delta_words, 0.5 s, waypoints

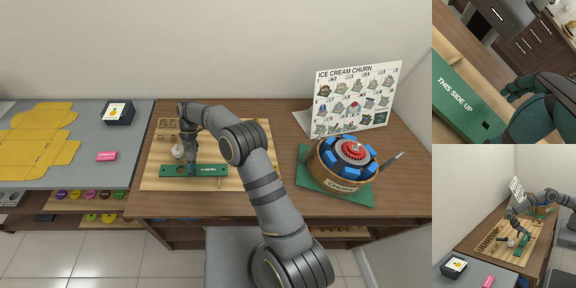R -86 638 394, 0 100 0, -1 0 -100, 71, tips 13 -2 104, 20 81 106, 5 81 105. Base. Head 0 52. Camera 1542, 0 79 61, 100 0 0

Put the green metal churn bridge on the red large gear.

R left 1 down 34 near 1 tipaway 0 open 1t500499500i500500500m500500500 E499500
